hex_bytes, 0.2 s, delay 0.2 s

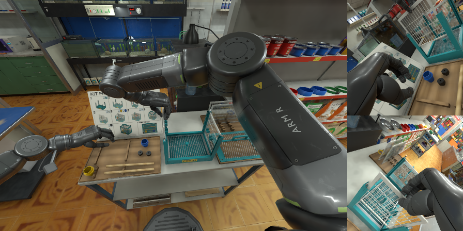R -46 336 368, 16 99 3, 92 -16 36, 0, tips 16 42 124, 20 55 126, 3 52 125, -12 48 121, -28 51 109. L -297 456 306, 36 88 30, -68 47 -57, 16, tips 15 -31 125, 24 -62 125, 6 -62 125, -10 -40 66, -21 -39 60. Base. Head -5 43. Camera 628, 0 68 73, 100 0 0

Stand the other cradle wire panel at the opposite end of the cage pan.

8087D1933800800800FFF8008008007FF7F07F3800800800800800800800800800800800800800800800D4C800800800800800800800800800800800800800800800800800800800800
